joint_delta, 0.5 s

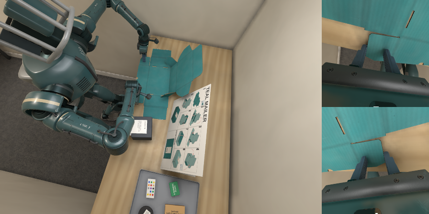R joints 95 23 -107 115 88 -66 94, 355 -10 799, 0 15 -99, -5 -99 -15, 41. L joints 105 78 -119 118 93 -71 36, 369 329 798, -1 -14 -99, -3 -99 14, 41. Torso joints 290. Base. Camera 490 -429 1655, 2 40 -92, 100 5 4

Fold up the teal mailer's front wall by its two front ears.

R492573560554493581492487 L513550548488650505411487 B500500500
